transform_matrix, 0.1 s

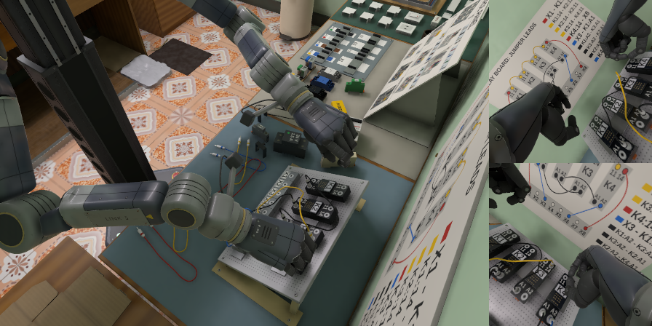R 669 -88 141, 29 21 -93, 92 22 33, 0, tips 15 36 109, 20 48 104, 7 44 74, -10 40 66, -21 39 59. L 656 101 191, 62 2 -78, -71 43 -55, 7, tips 18 -31 106, 18 -62 107, 6 -44 73, -10 -40 66, -22 -39 59. Base. Camera 746 -315 734, -37 46 -80, 82 58 -5
right matrix: -0.277 0.917 0.287 0.669 0.952 0.221 0.212 -0.088 0.130 0.332 -0.934 0.141; gripper: 0.000; thumb: 0.015 0.036 0.109; index: 0.020 0.048 0.104; middle: 0.007 0.044 0.074; ring: -0.010 0.040 0.066; little: -0.021 0.039 0.059
left matrix: -0.323 -0.715 0.620 0.656 -0.904 0.426 0.021 0.101 -0.279 -0.554 -0.784 0.191; gripper: 0.007; thumb: 0.018 -0.031 0.106; index: 0.018 -0.062 0.107; middle: 0.006 -0.044 0.073; ring: -0.010 -0.040 0.066; little: -0.022 -0.039 0.059
base: 0.000 0.000 0.000

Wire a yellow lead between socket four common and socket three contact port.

right matrix: -0.280 0.934 0.223 0.655 0.945 0.227 0.234 -0.103 0.168 0.277 -0.946 0.168; gripper: 0.009; thumb: 0.017 0.029 0.107; index: 0.018 0.064 0.107; middle: 0.006 0.044 0.074
left matrix: -0.380 -0.694 0.611 0.615 -0.880 0.476 -0.006 0.087 -0.287 -0.540 -0.791 0.191; gripper: 0.003; thumb: 0.018 -0.033 0.105; index: 0.018 -0.061 0.107; little: -0.021 -0.039 0.060
